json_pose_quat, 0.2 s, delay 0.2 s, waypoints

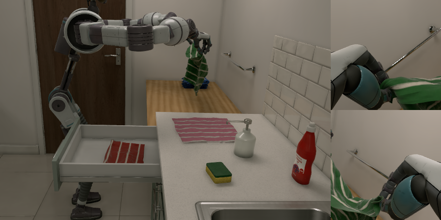R 752 -195 1217, 27 35 -89, 89 25 37, 0, tips 22 50 151, 30 69 154, 6 68 153. L 817 142 1216, 35 -15 -93, -85 37 -38, 0, tips 22 -50 151, 30 -70 154, 6 -68 153. Base. Camera 31 -2035 1503, 25 91 -33, 97 -25 5
{"right": {"position": [0.752, -0.195, 1.217], "rotation": [0.008, 0.566, 0.792, 0.230], "gripper": 0.000, "thumb": [0.022, 0.050, 0.151], "index": [0.030, 0.069, 0.154], "middle": [0.006, 0.068, 0.153]}, "left": {"position": [0.817, 0.142, 1.216], "rotation": [0.105, -0.539, 0.820, -0.161], "gripper": 0.000, "thumb": [0.022, -0.050, 0.151], "index": [0.030, -0.070, 0.154], "middle": [0.006, -0.068, 0.153]}, "base": [0.000, 0.000, 0.000]}

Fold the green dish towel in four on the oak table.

{"right": {"position": [0.760, -0.196, 1.213], "rotation": [0.011, 0.565, 0.793, 0.227], "thumb": [0.022, 0.055, 0.149], "index": [0.030, 0.064, 0.152], "middle": [0.006, 0.069, 0.153]}, "left": {"position": [0.825, 0.148, 1.213], "rotation": [0.100, -0.539, 0.822, -0.155], "thumb": [0.023, -0.056, 0.149], "index": [0.029, -0.065, 0.152], "middle": [0.006, -0.068, 0.152]}}
